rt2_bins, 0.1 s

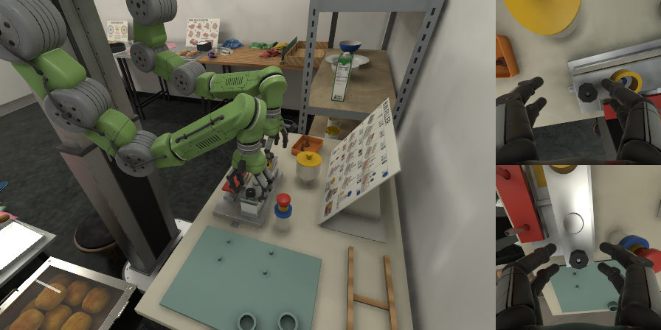R 480 -40 120, 0 -1 -100, 99 -12 0, 65, tips 19 -40 146, 18 40 146, -18 40 147, -18 -40 146. L 484 167 120, 1 2 -100, -27 -96 -2, 87, tips 19 42 146, 18 -61 147, -18 -61 146, -18 61 147. Camera 682 -531 633, -31 72 -62, 93 35 -5

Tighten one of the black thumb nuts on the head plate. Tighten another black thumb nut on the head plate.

0 128 128 129 130 128 131 125 128 128 128 128 128 128 128 128 128 128 128 128 128 128 128 128 128 131 0 128 128 128 128 128 128 128 128 128 128 128 128
